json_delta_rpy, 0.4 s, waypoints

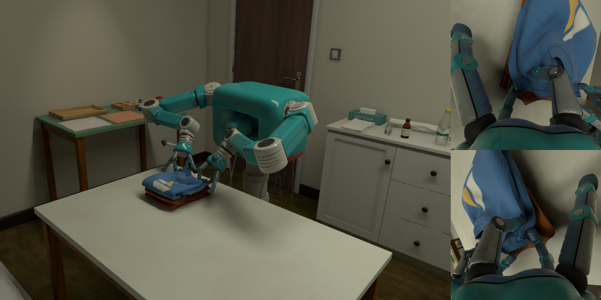R 398 -70 66, 53 37 -76, -80 -8 -60, 10, tips 0 -12 122, 88 0 115, 0 12 121, -89 0 114. L 379 72 63, 62 -19 -76, 74 -17 65, 11, tips 0 14 122, 88 0 114, 0 -10 120, -88 0 115. Base. Camera 1164 1118 655, -62 -71 -33, -76 64 3

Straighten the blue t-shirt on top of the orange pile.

{"right": {"position": {"x": -2.7, "y": 1.6, "z": -2.7}, "rotation": {"roll": -0.8, "pitch": 5.9, "yaw": -2.2}, "grip": 0.21, "thumb": {"thumb_x": 0.0, "thumb_y": -8.7, "thumb_z": 1.2}, "index": {"index_x": 7.9, "index_y": 0.0, "index_z": -6.4}, "middle": {"middle_x": 0.0, "middle_y": 8.8, "middle_z": 2.3}, "ring": {"ring_x": -5.3, "ring_y": 0.0, "ring_z": -4.5}}, "left": {"position": {"x": -0.7, "y": 1.9, "z": -1.6}, "rotation": {"roll": 0.2, "pitch": 5.6, "yaw": 0.0}, "grip": 0.22, "thumb": {"thumb_x": 0.0, "thumb_y": 7.1, "thumb_z": 1.4}, "index": {"index_x": 7.6, "index_y": 0.0, "index_z": -5.3}, "middle": {"middle_x": 0.0, "middle_y": -10.2, "middle_z": 3.1}, "ring": {"ring_x": -8.2, "ring_y": 0.0, "ring_z": -6.4}}}
